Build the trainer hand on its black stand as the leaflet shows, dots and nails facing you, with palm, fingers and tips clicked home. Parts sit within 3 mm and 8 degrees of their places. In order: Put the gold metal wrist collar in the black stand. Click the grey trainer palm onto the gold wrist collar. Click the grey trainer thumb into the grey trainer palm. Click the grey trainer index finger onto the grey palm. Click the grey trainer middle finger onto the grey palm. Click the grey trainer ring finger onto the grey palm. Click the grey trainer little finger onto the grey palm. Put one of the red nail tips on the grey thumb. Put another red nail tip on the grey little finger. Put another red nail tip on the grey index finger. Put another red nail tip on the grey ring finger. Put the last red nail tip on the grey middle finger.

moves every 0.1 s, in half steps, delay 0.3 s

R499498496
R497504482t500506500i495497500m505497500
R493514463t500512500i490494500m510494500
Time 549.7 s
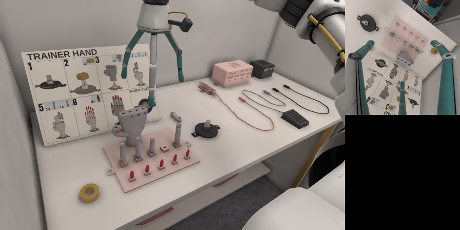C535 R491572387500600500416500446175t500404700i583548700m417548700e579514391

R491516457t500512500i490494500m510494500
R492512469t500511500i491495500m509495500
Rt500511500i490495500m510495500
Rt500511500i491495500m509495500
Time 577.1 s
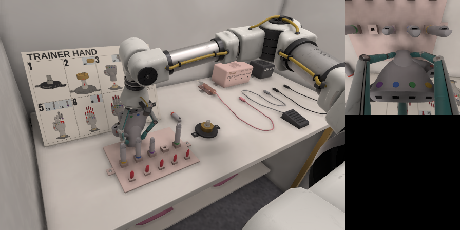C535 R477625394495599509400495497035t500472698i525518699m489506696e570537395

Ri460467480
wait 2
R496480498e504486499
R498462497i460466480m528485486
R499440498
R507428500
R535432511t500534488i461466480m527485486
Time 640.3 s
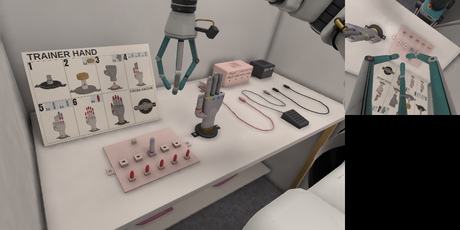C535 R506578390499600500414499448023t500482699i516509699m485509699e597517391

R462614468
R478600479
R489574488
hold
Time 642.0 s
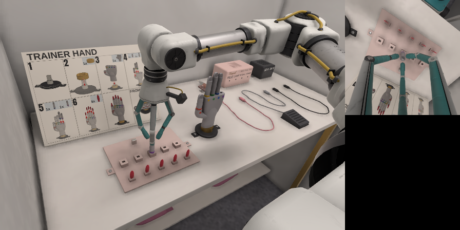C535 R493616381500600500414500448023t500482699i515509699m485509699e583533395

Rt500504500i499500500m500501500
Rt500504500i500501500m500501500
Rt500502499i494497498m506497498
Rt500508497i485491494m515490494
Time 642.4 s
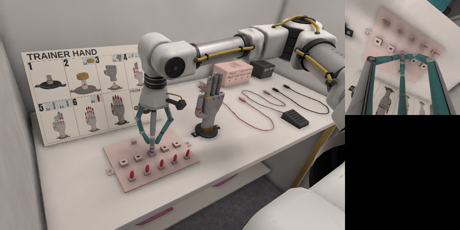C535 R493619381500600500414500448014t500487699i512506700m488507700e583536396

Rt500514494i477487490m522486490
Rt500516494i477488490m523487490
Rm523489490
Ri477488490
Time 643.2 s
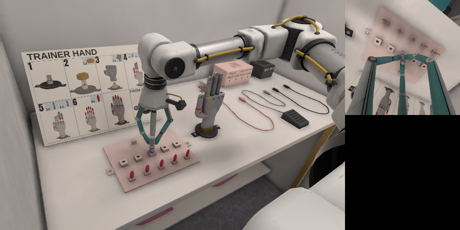C535 R493620381500600500414500448010t500490698i511505699m489506699e583536396

R508438501
R520418508
R543400518
R564392528
R580388536e588454481
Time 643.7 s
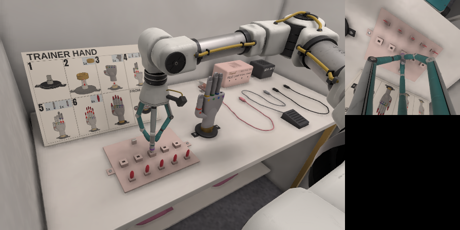C535 R494615381500600500414500448010t500490698i511505699m489506699e584533395

R588388540499498498500
R589386542
R590388543
R590388543500498500500
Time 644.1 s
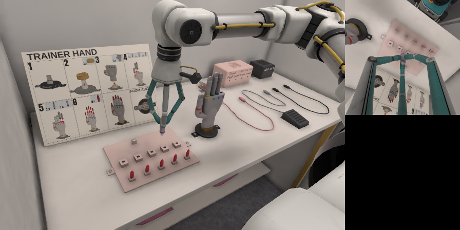C535 R502599385499600500414500448010t500490698i511505699m489506699e594526393

R592390545t500514495i476489490m524490490
R591392548
R592394552500498497500e562480470
R592400559
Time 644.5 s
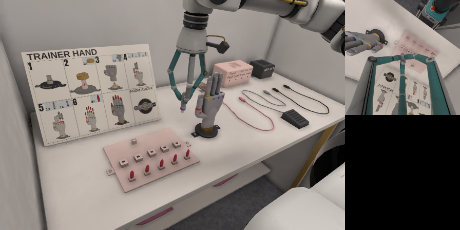C535 R517581393499600500415499447010t500490698i511505699m489506699e608521389

R590406566500498497500
R581422572e537480476
R575440577e530486481
R566464581e521486485
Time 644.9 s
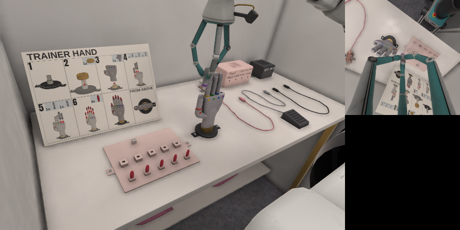C535 R532565402499600500415499447010t500490698i511506699m490506699e619518385

R559488581e519490486
R543520563
R525546538
R512564516
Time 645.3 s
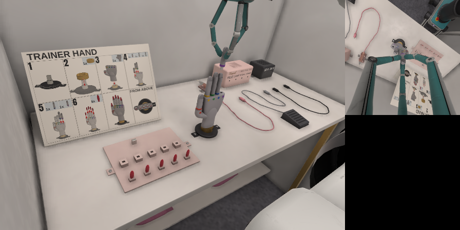C535 R545554414499600499416499446010t500490698i511506699m490506699e624515381

R505572504
R500574497
R499576496i475490489
R499574496501498502500e516526498
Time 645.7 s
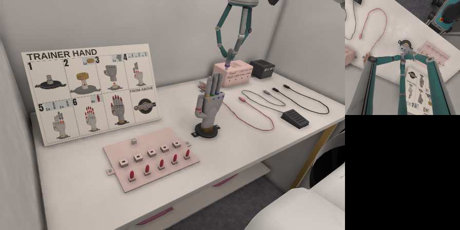C535 R550560423500600499416500446010t500490698i511506699m490506699e626516380

R498568497
R499548496
hold
hold
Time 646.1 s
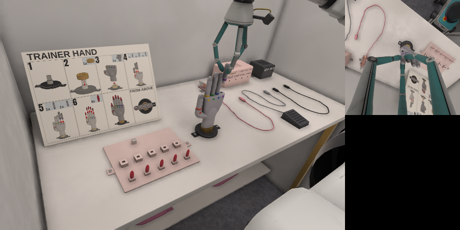C535 R550572423500600500416500446010t500490698i511506699m490506699e629521380

hold
hold
hold
hold
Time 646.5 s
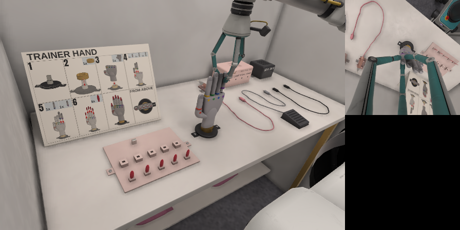C535 R550579423499600500416500445010t500490698i511506699m490506699e630523380

R502500499500504503500
R503500498498506504500t500513495m524491490
R503502498498506504500
R502502499
R499506498
R499512498
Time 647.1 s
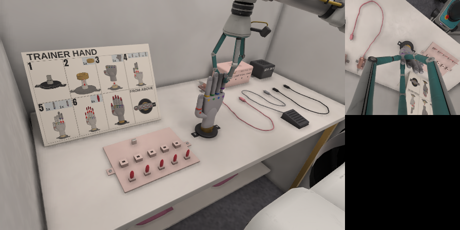C535 R551579423498600500415498447010t500490698i511506699m490506699e631524380

R499516496
R499518496
R500518497
R500516497
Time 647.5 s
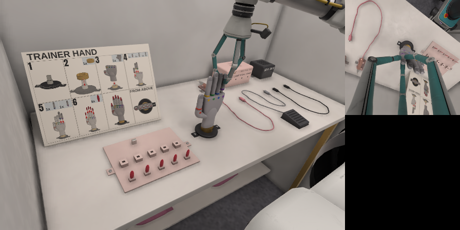C535 R551580423497600499415497448010t500490698i511506699m490507699e632524380

R500516497
R500520497
R499522498
hold
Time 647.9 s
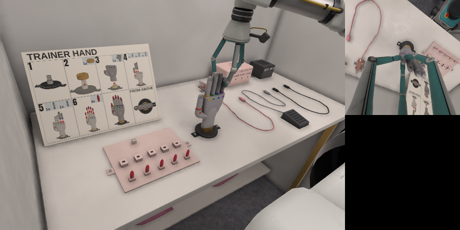C535 R551583423497600499415497448010t500491698i511506699m490507699e632526379

R499514498t500513495i478487490m521486490
R500504497
R500496497
R500490497
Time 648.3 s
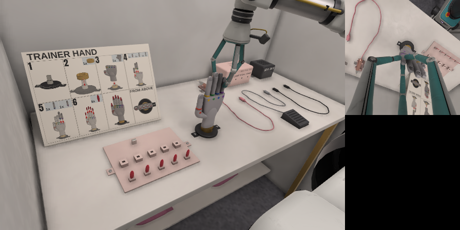C535 R551584423497600500415497448010t500491697i511506699m490507699e632526380

R500490497
hold
hold
hold
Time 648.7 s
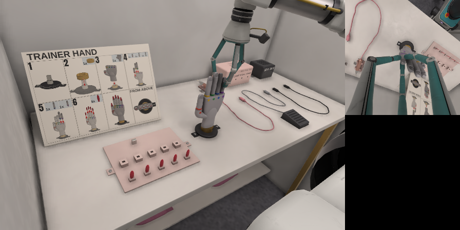C535 R551583423497600499415497448010t500490698i511505698m490506698e632526380

hold
hold
hold
R500496497t500507498i488494496m511494496
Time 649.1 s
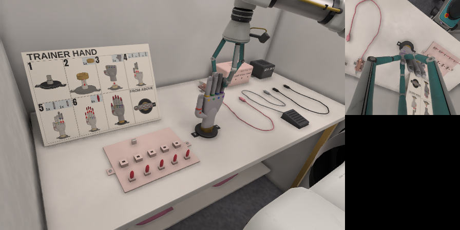C535 R551583423497600499415497448010t500490698i511505699m490506699e632526380

R500500497t500499500i499500500m500500501
Ri501500500m499500500
Rt500499499i501500499m499500499
Rt500499500i501500499m499500499
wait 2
R496476495
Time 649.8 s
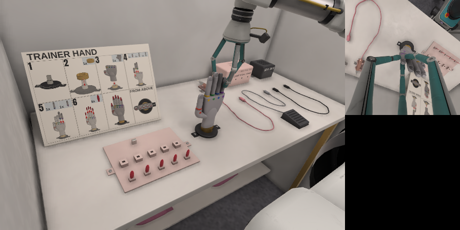C535 R551583423497600499415497448014t500488698i513507699m488507699e632526380

R495452494
R493418490e488472501
R491394484500502500500t500499502i499501501m501500501e483460500
R483374473500508500500t500499501i497500500m503499500e476450500
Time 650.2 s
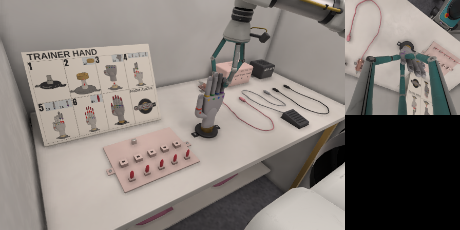C535 R551582423497600499415497448016t500487698i514507699m487507699e632526380

R476370460500514500500t500506498i490495497m510495497e468442501
R467370447500520497500t500502500i499499500m502499500
R460382435500522497500t500498501i503501501m497502501
R453428421500524497500i505503502
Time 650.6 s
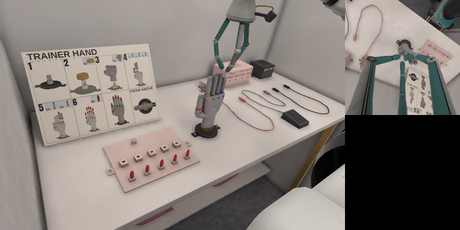C535 R549566421497600499413497450013t500487699i511507699m489506699e630520380

R447480413499528498500
R446536411499530498500
R448574414499530498500e498506504
R451602419499526498500e502516506
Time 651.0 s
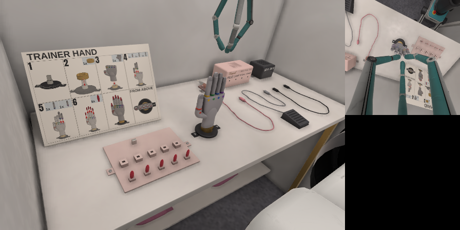C535 R543550411498600500408498461014t500487699i512507699m489507699e624510379

R456614426500524500500
R459620429498522501500
R459622433498520501500
R460622435498520501500e484532519
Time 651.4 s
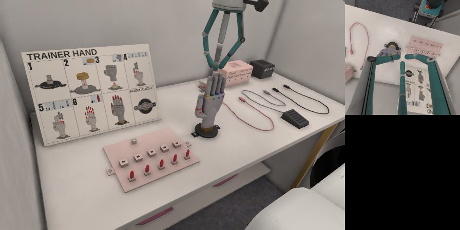C535 R534561397500600501403500476014t500486699i512507699m489507699e622510380

R462622436500520500500e480528520
R464626440500518500500e474530522
R469628446500516500500
R478634459
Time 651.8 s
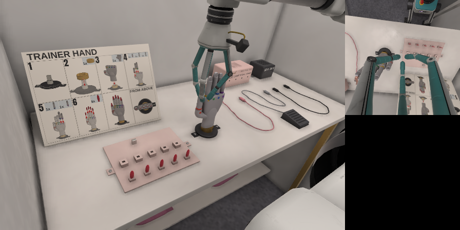C535 R528581387500600500401500488014t500486699i512507699m489507699e620514383

R485634472
R493620483e487556517
R497598490e495544511
R498562494e502532506
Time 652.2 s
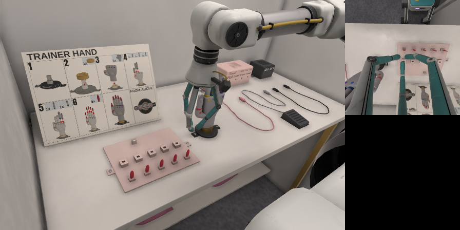C535 R523603380501600500400501496014t500486699i512507699m489507699e614519387

Re504518502
R500510497
R500502497500502500500
hold
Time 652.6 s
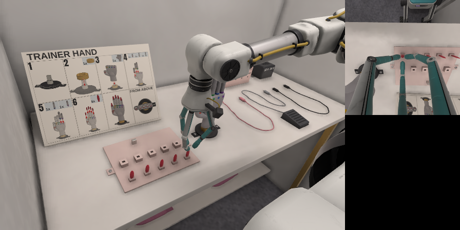C535 R522618378500600500400500497014t500486699i512507699m489507699e611527390

hold
hold
R499504498
R499512498
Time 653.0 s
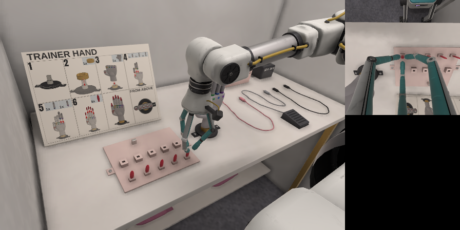C535 R523619378500600500400500497014t500486699i512507699m489507699e611527390

R499520498
R499522498t500502500i498499500m502499500
R499518498t500504500i496498500m503498500
R500512497t500505500i496498500m504498500
Rt500505500i496498500m504498500
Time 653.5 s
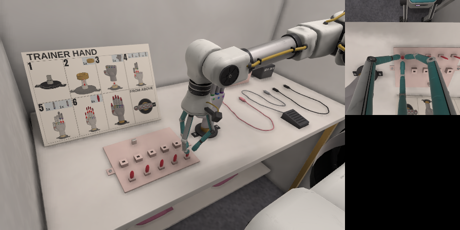C535 R523621378500600500400500497014t500486699i512507699m489507699e611528390

Rt500505500i496498500m504498500
Rt500505500i496498500m504497500
Rt500501500i499499500m501499500
Rt500506497i492495496m509494496
